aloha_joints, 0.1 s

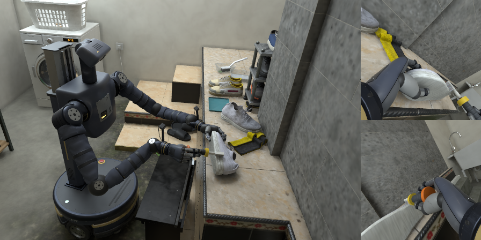R joints 38 23 -52 107 -42 -68 135, 655 -91 782, 90 41 -17, 44 -80 40, 17, tips 16 31 124, 25 64 126, 6 62 125, -10 43 56, -22 42 51. L joints 38 28 -34 85 47 -16 81, 714 101 742, 40 -91 -8, -92 -40 -4, 53, tips 15 -12 125, 21 -78 125, 4 -82 125, -12 -79 122, -27 -77 109. Torso joints 401. Base. Camera 827 -1069 1564, -22 82 -53, 95 30 6
[0.663, 0.489, -0.598, 1.489, 0.816, -0.287, 1.416, 0.55, 0.015, -0.012, 0.125, 0.021, -0.078, 0.125, 0.004, -0.082, 0.125, -0.012, -0.079, 0.122, -0.027, -0.077, 0.109, 0.668, 0.400, -0.904, 1.866, -0.737, -1.182, 2.363, 0.18, 0.016, 0.031, 0.124, 0.025, 0.064, 0.126, 0.006, 0.062, 0.125, -0.010, 0.043, 0.056, -0.022, 0.042, 0.051, 0.401, 0.000, 0.000, 0.000]

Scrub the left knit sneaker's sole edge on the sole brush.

[0.664, 0.494, -0.603, 1.488, 0.825, -0.283, 1.414, 0.40, 0.015, -0.048, 0.116, 0.020, -0.056, 0.120, 0.004, -0.072, 0.123, -0.011, -0.073, 0.121, -0.027, -0.076, 0.109, 0.654, 0.307, -0.882, 1.882, -0.706, -1.251, 2.362, 0.02, 0.016, 0.042, 0.121, 0.023, 0.053, 0.122, 0.006, 0.058, 0.123, -0.010, 0.043, 0.056, -0.022, 0.042, 0.051, 0.401, 0.000, 0.000, 0.000]
